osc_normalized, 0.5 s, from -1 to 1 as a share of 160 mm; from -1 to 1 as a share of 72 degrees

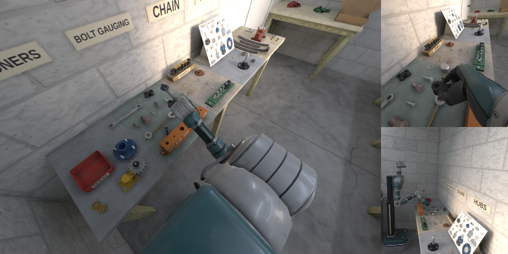R 525 -317 126, 63 18 -76, 25 -97 -2, 9, tips 16 31 124, 16 64 125, 6 45 63, -11 43 56, -22 41 51. Base. Camera 104 -52 637, 40 -37 -84, -68 -73 0

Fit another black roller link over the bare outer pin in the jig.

[-0.138, -0.565, 0.040, -0.001, 0.005, -0.414, 1.00, 0.000, 0.000, 0.000, 0.000, 0.000, 0.000, 0.000, 0.000, 0.000, 0.000, 0.000, 0.000, 0.000, 0.000, 0.000, 0.000, 0.000, 0.000]
